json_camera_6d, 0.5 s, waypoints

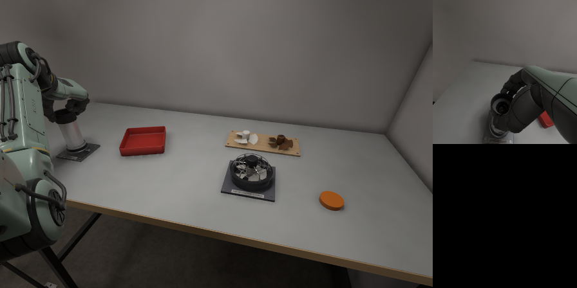R -486 -100 698, -44 62 65, 43 -48 76, 53, tips 20 20 149, 30 91 150, 8 91 150, -13 52 67. Base. Camera 1312, 1 -84 -54
{"arm": {"position": [-0.486, -0.100, 0.698], "rotation": [-0.786, -0.616, 0.050, 0.428, -0.485, 0.762], "gripper": 0.053, "thumb": [0.020, 0.020, 0.149], "index": [0.030, 0.091, 0.150], "middle": [0.008, 0.091, 0.150], "ring": [-0.013, 0.052, 0.067]}, "base": [0.000, 0.000, 0.000]}

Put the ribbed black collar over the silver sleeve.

{"arm": {"position": [-0.487, -0.059, 0.724], "rotation": [-0.787, -0.615, 0.051, 0.429, -0.484, 0.763], "gripper": 0.038, "thumb": [0.021, 0.033, 0.147], "index": [0.030, 0.085, 0.150], "middle": [0.008, 0.085, 0.149], "ring": [-0.013, 0.052, 0.067]}, "base": [0.000, 0.000, 0.000]}
